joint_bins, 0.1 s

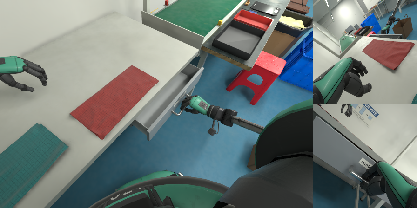R joints -8 52 -24 79 -4 31 42, 423 -313 674, 48 32 -82, 68 45 57, 0, tips 16 41 123, 23 52 125, 4 49 124, -13 53 122, -27 57 109. L joints 64 52 -58 70 114 -69 -70, 566 251 905, 4 -17 -98, -25 95 -17, 30, tips 15 -24 124, 21 -70 125, 4 -69 125, -12 -70 121, -27 -72 109. Torso joints 266. Base. Head -20 52. Camera 115 -25 1306, 50 -21 -84, -34 -94 4

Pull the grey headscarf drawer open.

121 129 132 129 130 132 126 0 128 128 128 128 128 128 128 128 128 128 128 128 128 128 128 128 128 128 128 128 128 128 80 128 128 128 128 128 128 128 128 128 128 128 128 128 128 128 128 128 128 128 128 128
